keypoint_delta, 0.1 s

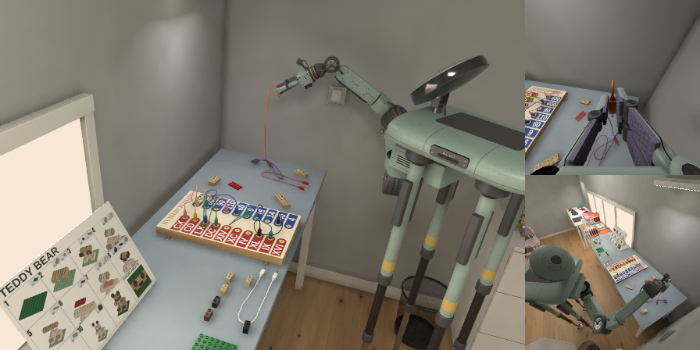R 125 551 1884, -84 53 10, 12 0 99, 11. Base. Camera 1749, 3 47 88, 100 -7 0

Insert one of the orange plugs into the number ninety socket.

R500478492484465524483465502 B500500500
